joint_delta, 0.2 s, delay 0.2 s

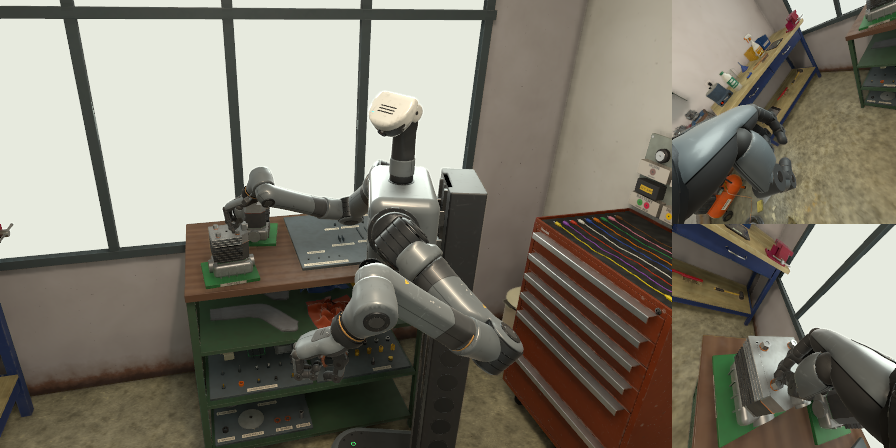R joints 19 43 -16 117 20 -93 52, 584 -303 186, 1 -1 -100, 93 -37 1, 0, tips 14 55 116, 24 50 123, 6 46 65, -14 43 56. L joints -47 37 77 138 98 -92 -20, 224 510 284, 0 0 -100, -98 19 0, 10, tips 18 -28 107, 26 -65 109, 6 -44 75, -13 -40 67. Torso joints 727. Camera 155 1247 957, 5 -90 -43, -100 -6 2

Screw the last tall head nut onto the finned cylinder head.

R497501503508501494500500t505508497i498476486m500499498r500500500 L499494504502502499496501t500500500i500500500m500500500r500500500
